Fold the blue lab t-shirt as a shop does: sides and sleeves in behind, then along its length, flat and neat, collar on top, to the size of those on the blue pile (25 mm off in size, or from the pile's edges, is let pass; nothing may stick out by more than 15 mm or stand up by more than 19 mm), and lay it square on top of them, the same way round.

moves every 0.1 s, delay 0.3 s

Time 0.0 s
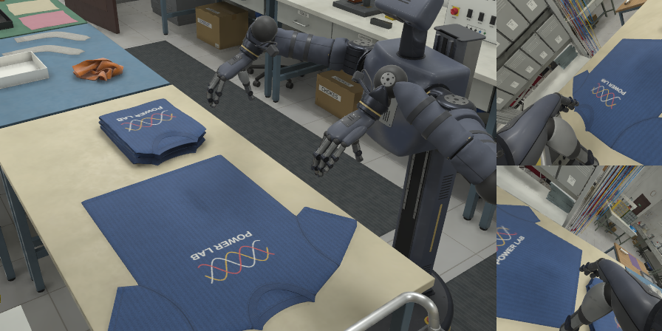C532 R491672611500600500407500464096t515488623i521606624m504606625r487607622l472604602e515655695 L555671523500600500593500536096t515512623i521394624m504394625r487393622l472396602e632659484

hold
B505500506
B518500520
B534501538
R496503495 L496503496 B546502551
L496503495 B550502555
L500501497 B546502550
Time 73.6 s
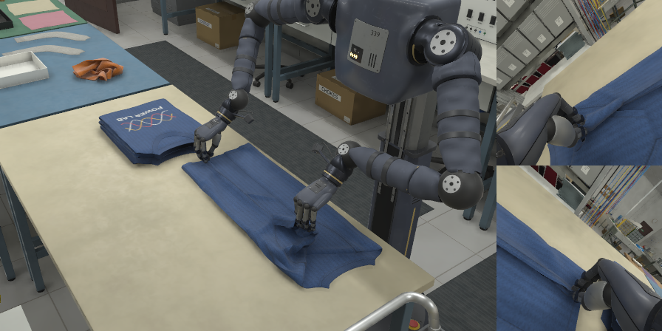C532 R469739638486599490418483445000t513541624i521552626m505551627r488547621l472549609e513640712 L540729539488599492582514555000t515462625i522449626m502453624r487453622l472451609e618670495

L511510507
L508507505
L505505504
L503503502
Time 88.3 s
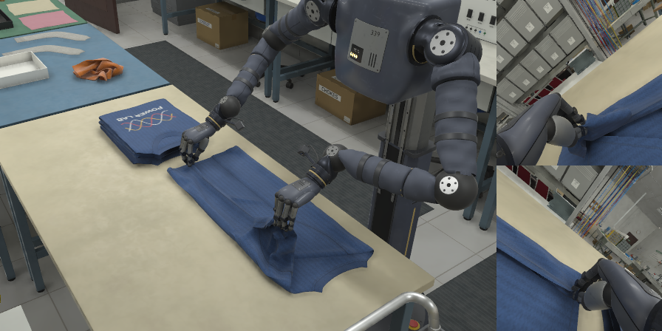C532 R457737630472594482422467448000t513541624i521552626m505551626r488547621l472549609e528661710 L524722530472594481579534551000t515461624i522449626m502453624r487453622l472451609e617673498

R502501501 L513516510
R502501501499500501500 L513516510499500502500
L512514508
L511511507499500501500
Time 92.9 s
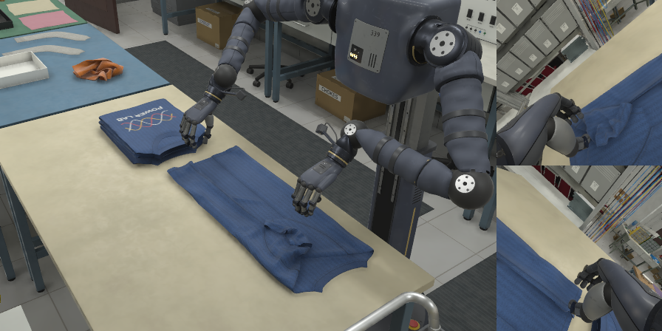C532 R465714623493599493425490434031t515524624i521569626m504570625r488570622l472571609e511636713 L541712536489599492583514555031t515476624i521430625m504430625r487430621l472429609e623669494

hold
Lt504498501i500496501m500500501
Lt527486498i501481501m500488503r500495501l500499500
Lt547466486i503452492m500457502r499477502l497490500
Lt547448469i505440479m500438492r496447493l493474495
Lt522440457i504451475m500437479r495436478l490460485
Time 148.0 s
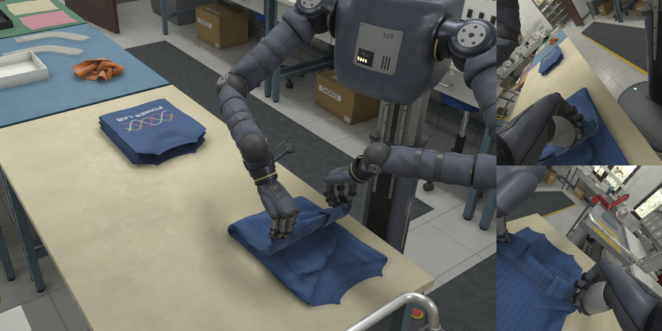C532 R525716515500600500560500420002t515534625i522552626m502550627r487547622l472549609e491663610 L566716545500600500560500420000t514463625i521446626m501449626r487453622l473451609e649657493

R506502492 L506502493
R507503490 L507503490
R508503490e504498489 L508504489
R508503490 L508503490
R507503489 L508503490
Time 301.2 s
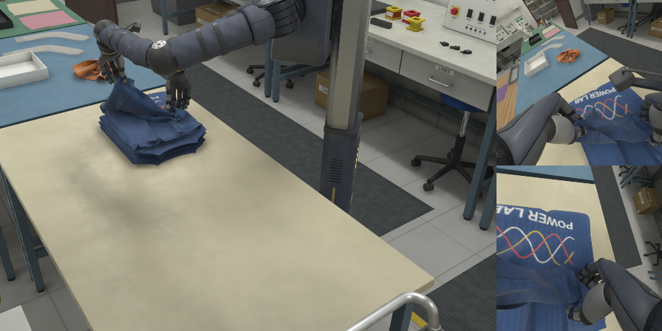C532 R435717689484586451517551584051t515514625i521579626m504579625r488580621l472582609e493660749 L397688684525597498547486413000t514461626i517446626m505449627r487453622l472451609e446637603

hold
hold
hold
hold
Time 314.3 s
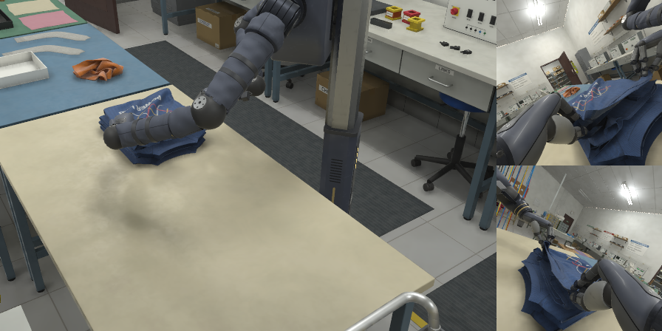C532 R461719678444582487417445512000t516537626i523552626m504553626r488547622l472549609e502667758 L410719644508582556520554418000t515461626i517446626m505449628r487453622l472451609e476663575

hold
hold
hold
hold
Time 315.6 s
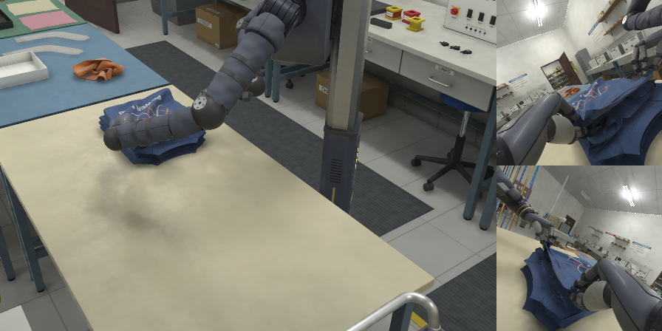C532 R461720678444582486417445509000t516537626i523552626m504553626r488547622l472549609e505669759 L410719644508582557520554418000t515461626i517446626m505449628r487453622l472451609e476664575

R503500498502491500500 L501499497
R502500499502491500500 L501499498500501501500
R502500499502491500500 L501499497500501501500
R503500499502491501500 L501499497
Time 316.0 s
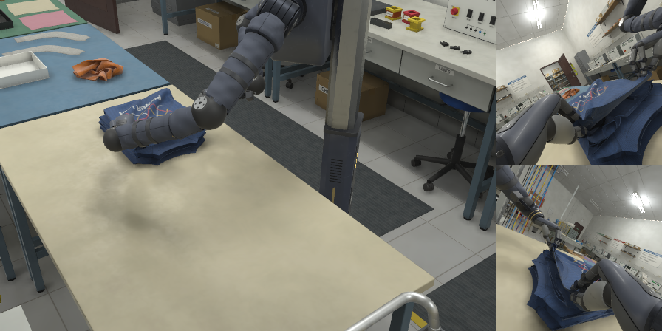C532 R462720677446582482417444497000t516537626i523552626m504553626r488547622l472549609e504667763 L410719643508582557517555419000t515461626i517446626m505449628r487453622l472451609e476664575

R503500498501491501500 L501499497500501501500
R502500499501492500500 L501499498
R501500499502493500500 L500499498500501501500
R502500499501495500500 L500499498
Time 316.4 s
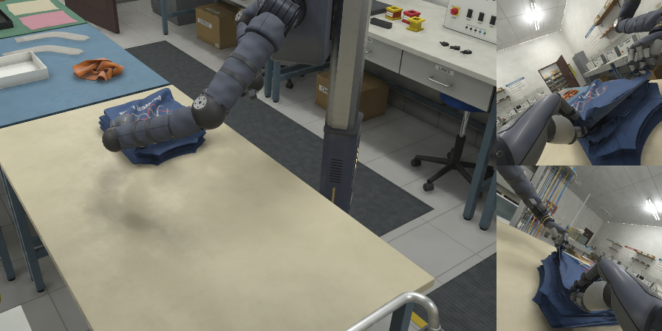C532 R463720677448582477419444485000t517538626i523552626m504553626r488547622l472549609e503663766 L411719641508582557516555418000t515461626i517446626m505449628r487453622l472451609e477663575

hold
R501500500500499500500
hold
hold
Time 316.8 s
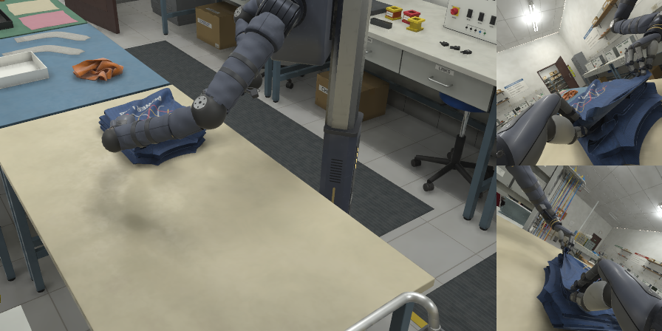C532 R463720676450582474421444476000t517538626i523552626m504553626r488547622l472549609e502660768 L411719641508582557514556418000t515461626i517446626m505449628r487453622l472451609e477663575

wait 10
Rt502532485i496482492r500501500 L500500499t504468485i503519492m500512493l500499500
R501500501t501520492i497493497m500499498r499508501l499506501 Lt502481492i503510496m500502498r500492501l499494501
R502500501t499497498i499510500m500513500r499521502l498516501 L500500498t501504498i503494499m499489499r499483501l498481501
Rt499482499i500519500m500522500r499521500l500523500 Lt501519499i503486499m500478500r500476500l500478500
R502500500t499478500i500521499r500521500 L501500498t500522499i502479499m500482498r501483500l501482499
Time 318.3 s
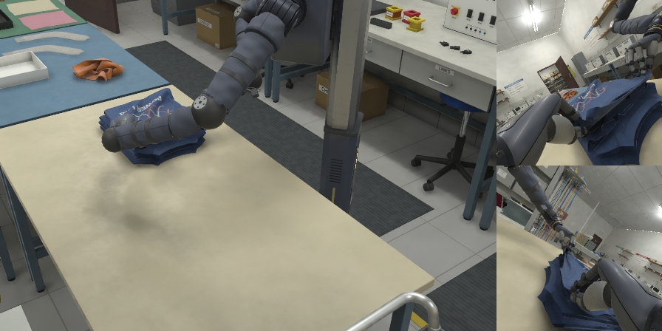C532 R464720676450582473421444475000t516538626i523552626m504553626r488547622l472549609e502660768 L411719641508582557514556418000t515461626i517446626m505449628r487453622l472451609e477663575

R502500501i499516499m500512500r501511498 L501500498501501500500i502482500m500486498r501491499
R502500501t500493500i500506499m500504500r501506499l501507499 Lt500507500i501491500r501494499l501493499
Rt500499500m500501500 L500499500500500500500t500501500m500498499
R501500500i500499500 L500499499i500501500r500497500
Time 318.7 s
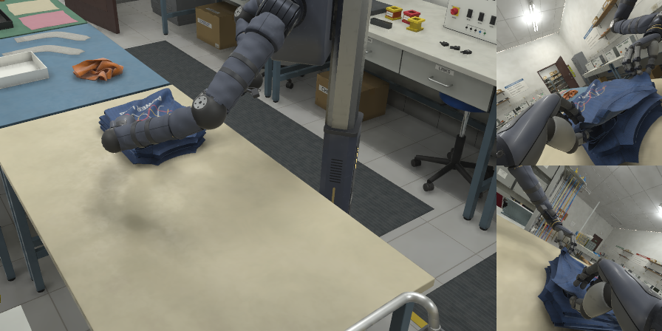C532 R464720676450582473421444475030t515526624i521569626m504571625r486569622l471570610e503660768 L411719640508582557514556418027t515475624i520434625m504431627r487431622l471430610e477663574

R502501501l500501500 L501500498t500499500
L501500498
R501500500
R501500500
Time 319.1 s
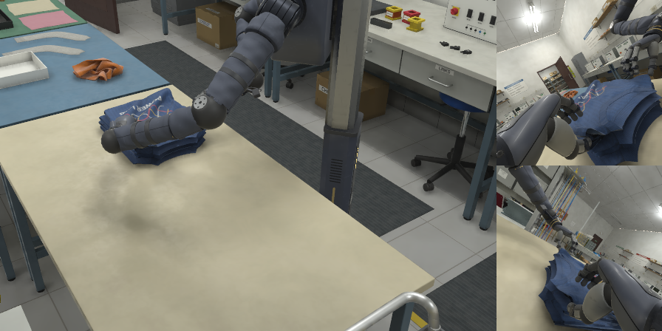C532 R465720676450582473421444475041t515519625i521575625m504575625r487575621l472577609e503660769 L411718639508582557514556418041t515482624i521425625m504426625r488425621l472423609e477663574

L500500500
hold
hold
hold
hold
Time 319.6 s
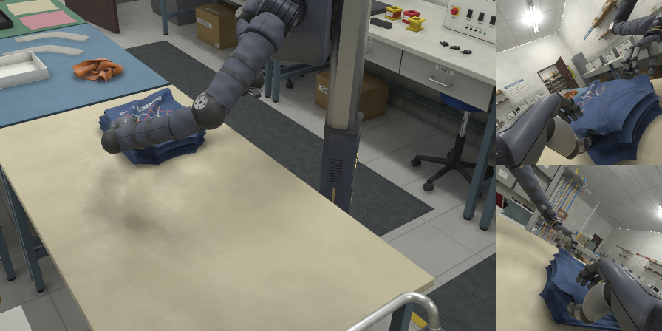C532 R465720676450582473421444475041t515519625i521574625m504575625r487575621l472577609e503661769 L411719639508582557514556418040t515481624i521426625m504426625r488425622l472423609e477663574

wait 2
R504499501t500497500i500503500m500503500r500503500l500503500 L501500495t500504500i500496500m500496500r500496500l500496500
R508498503t500489500i500512500m500511500r500511500l500511500e506504505 L502499490t500512500i500488500m500487500r500488500l500488500
R511496504500501500500t500486500i500515500m500514500r500514500l501512500e512507508 L503497486t500514500i500486500m500485500r500486500l500486499
R511494504500502499500e512507507 L503495485499500500500i500489500l500490499
R507490502500506496500e505504501 L502493490496498499500r500495500
R502488500500510493500r500502500l500502499 L500491497494496498500
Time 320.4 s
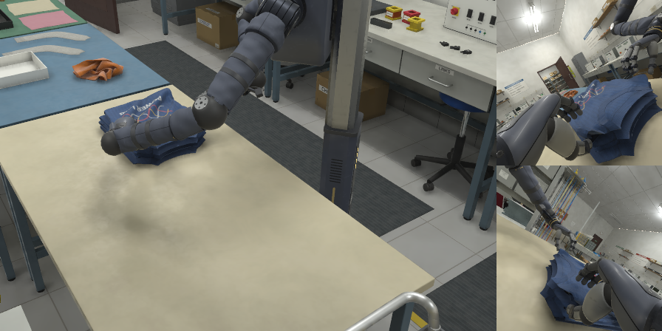C532 R468720677450582473421444475053t515513625i521581626m504581626r487581622l472585610e504661770 L412718636508582557514556418055t515488624i521418625m504418625r488418622l472415609e477663573

R497485500500512492500 L498488501493495498500
R496485501500513491500 L498486502493495499500
R496483503501513491500l500500501 L499484503493495499500
R497482503501513491500l500499501e493501489 L499483504493495499500
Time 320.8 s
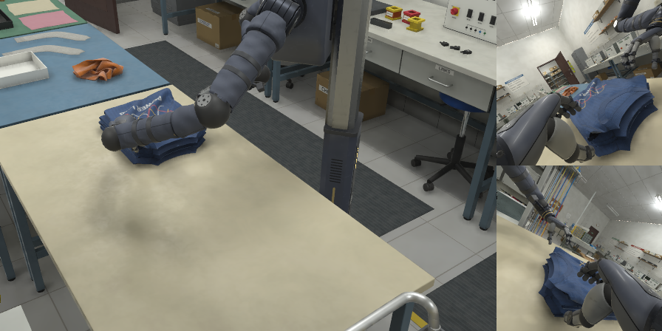C532 R470716678454586478415450484070t515505625i521589625m504589625r487590622l473590609e507664771 L412715632507585552518551416070t515495624i521411625m504410625r488410622l472408608e479659568

R496482503500513492500l499500500e492500489 L498483504493496498500
R494483503500513492500 L497484504493496498500
R494484504500513491500l500501500 L496484504494495499500
R494485505500512491500 L497485505493495499500
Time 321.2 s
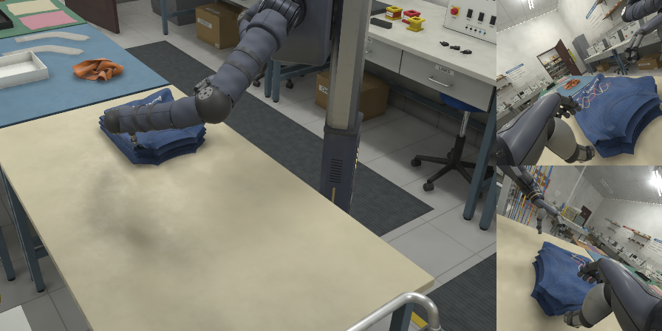C532 R469708680462592487407462501070t515505625i521589625m504589625r487590622l473591609e505665767 L411708633505590543525541412070t515495624i521411625m504410625r488410622l472408608e481653563

R494486505499512492500 L497486507493496498500e494484496
R493487507497513493500 L496487508492496497500
R491488508496513494500 L494488511492496496500
R490489510496513494500e497498496 L493488514492496496500
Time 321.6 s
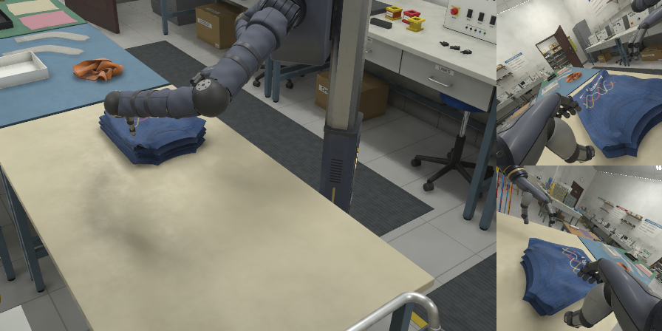C532 R466702682473596492405474519070t515505625i521589625m504589625r487590622l472591608e503666762 L410702635505594534532531410070t515495624i521411625m504410625r488410622l472408608e479646560

R489489511496513493500e493493498 L492488517492496497500
R488488512496513493500e494493499 L490488519492496497500
R486489513496513494500e497497499 L489489522492496496500
R485489515496513494500e498499499 L488489523492496496500
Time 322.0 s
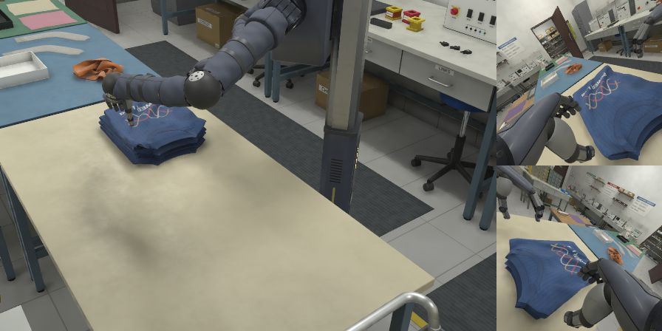C532 R463697685481598491409485539070t515505625i521589625m504589625r487590622l472591609e502666760 L407697640508597523538518409070t515495624i521411625m504410625r488410622l472408608e475642561

R485490516496513493500e498498500 L487490526492496497500
R484490517496513493500e495491502 L486490527492496497500
R483491517496513494500e491485506 L486490528492496497500
R483492517496513494500e490483508 L486491529492496497500
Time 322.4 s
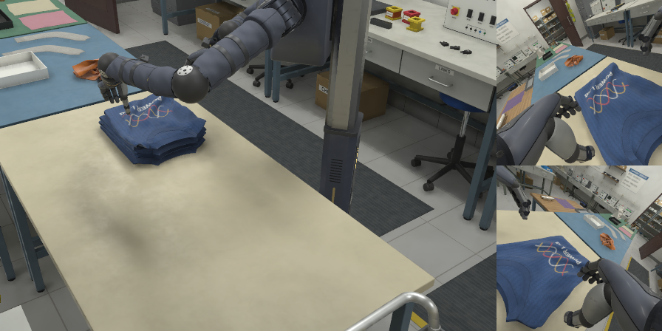C532 R457692691489599488417497556070t515505625i521589625m504589625r487590622l472591609e500665759 L403692649513599512544505411070t515495624i521411625m504410625r488410622l472408608e466641568

R485493515496511495500e491483508 L487493526493496497500
R488494513497509496500e493483508 L489494521494497498500
R491496510498506497500e495486507 L493496515496498499500
R494496506499504498500e496489504 L495496511497499499500
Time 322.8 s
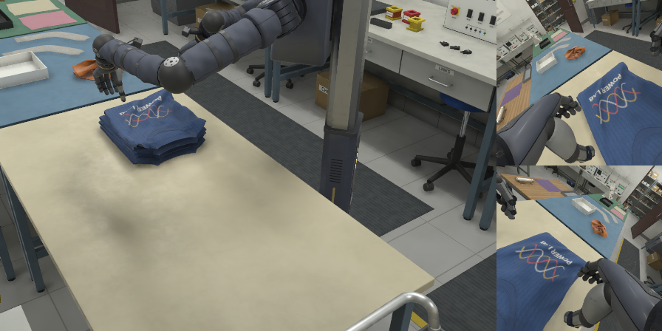C532 R450688698495598483430509571070t515505625i521589625m504589625r487590622l472591609e497659761 L397689661517599501550492414070t515495624i521411625m504410625r488410622l472408608e456640581

R497498503
R499499501500501499500
hold
R500500499500500500500
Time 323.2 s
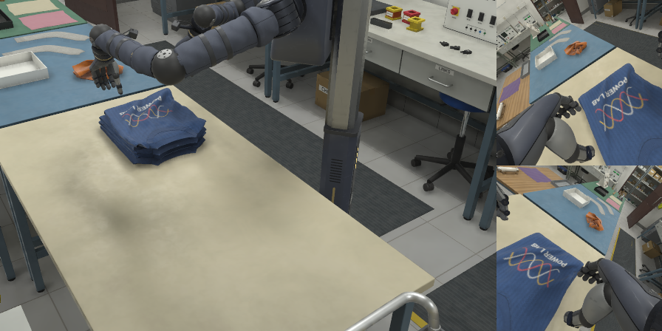C532 R447687702498598481437514576070t515505625i521589625m504589625r487590622l472591609e495653764 L394687667520598495552486416070t515495624i521411625m504410625r488410622l472408608e451638590

hold
Rt517507501i501509499m500504500r500501500
Rt544532494i502527492m500516500r499510499l499503499 L500500501
Rt556558478i504539483m500538495r498529495l495511495
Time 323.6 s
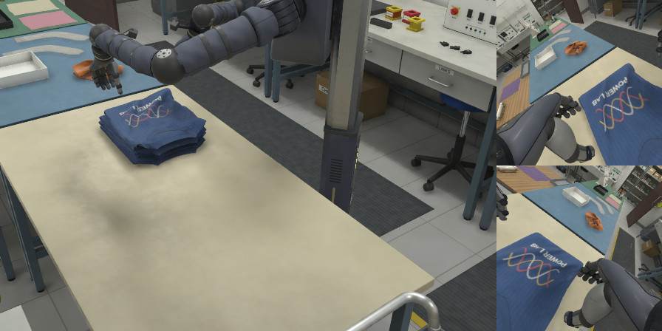C532 R447687702498598481437514576070t515505625i521589625m504589625r487590622l472591609e495653764 L394687666519598495552486416070t515495624i521411625m504410625r488410622l472408608e451638591

Rt538575460i504541477m500555480r497539488l491522487
Rt500572455i503525484m501545478r496542478l490526480
Rt485546469i502511491r497527481
Rt483522486i501503496m500509491r498514488l496511489
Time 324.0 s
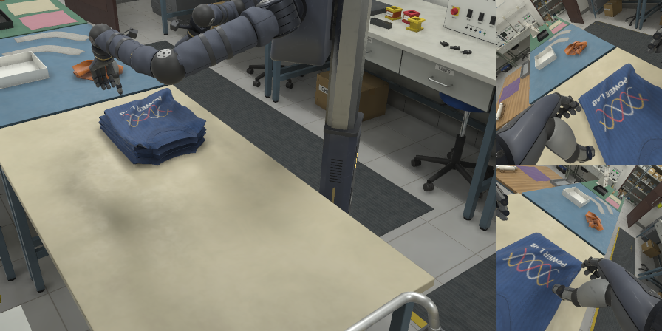C532 R447687702498598481437514576061t568543614i524621615m504616624r486609620l470597606e495653764 L394687667519598495552486416070t515495624i521411625m504410625r488410622l472408608e451638591

Rt490507496i501503496r499505495
Rt495503499i501504495l498503496
R500501502501498501500i500503496l498504495e500496505
R500503504501495502500e500491510
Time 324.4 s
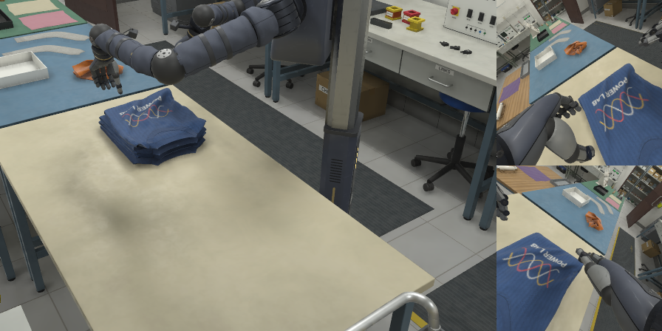C532 R447687702498598481437514576030t559602576i526639601m504652603r483644599l462618591e495653764 L394687667519598495552486416070t515495624i521411625m504410625r488410622l472408608e451638591

R500504507502492503500i500501499l499504495e501487515
R499506509503490503500t501500499e504490516
R498508511503488504500e508494518
R498509511503485505500t499500500e511495520
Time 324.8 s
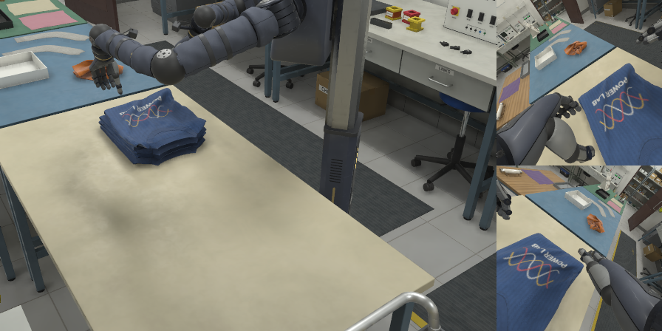C532 R447688703497598482433512573030t556604575i527643597m504653602r482645598l461620589e495651766 L394687666519598495552486416070t515495624i521411625m504410625r488410622l472408608e451638591

R498510512504484506500t499500500
R498510512504484506500
R497511513504485506500e517502519
R497511512504485506500
